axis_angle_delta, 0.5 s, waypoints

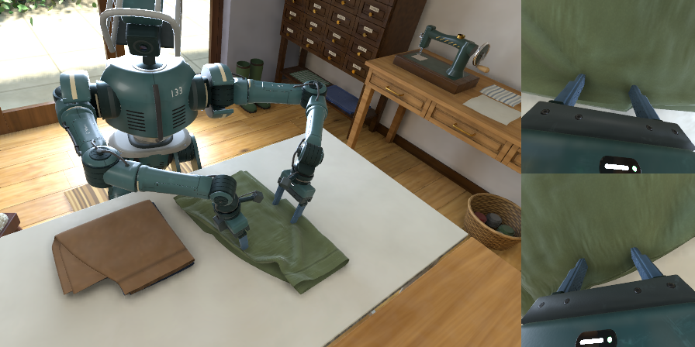R 486 146 818, -6 26 -96, 97 24 0, 79. L 434 327 818, 7 -25 -97, -97 -26 0, 80. Base. Camera 1127 -136 1639, -68 35 -64, 37 92 12

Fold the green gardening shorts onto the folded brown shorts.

right position: 0.0 -0.1 -0.5; rotation: -0.72 -0.70 0.04 0.4; gripper: 7.0
left position: 0.0 0.0 -0.3; rotation: -0.51 0.86 0.00 0.3; gripper: 7.0
base: 0.0 0.0 0.0
